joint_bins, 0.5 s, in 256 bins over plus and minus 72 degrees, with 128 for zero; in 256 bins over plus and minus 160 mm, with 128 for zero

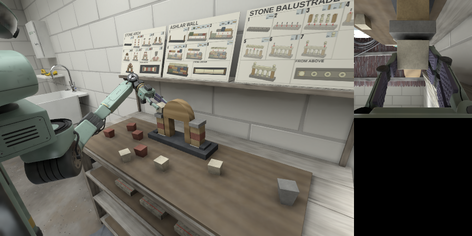R joints -55 81 52 61 -126 -107 68, 776 121 214, -1 -87 -50, 100 -1 0, 49. Torso joints 602. Base. Camera 136 -551 498, 70 61 -37, 63 -77 -7

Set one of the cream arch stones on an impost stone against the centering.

128 126 128 131 129 130 128 133 128 128 128 128
